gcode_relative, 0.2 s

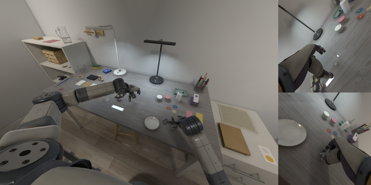R 506 -49 17, 0 0 -100, 97 26 0, 0, tips 15 37 124, 17 58 125, 6 44 70, -10 40 62, -21 40 56. L 606 279 75, 16 9 -98, -93 34 -12, 85, tips 16 4 124, 24 -97 126, 6 -97 125, -10 -40 66, -22 -39 60. Base. Camera 127 33 585, 69 30 -66, 39 -92 0

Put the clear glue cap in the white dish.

T1 M100 (middle) 0.0 0.1 -2.2
T1 M100 (ring) 0.1 0.0 -1.2
T1 M100 (little) -0.5 -0.3 -1.5
T2 G91 G1 X0.0 Y0.0 Z0.0 A0.0 B0.0 C0.0 S85.3
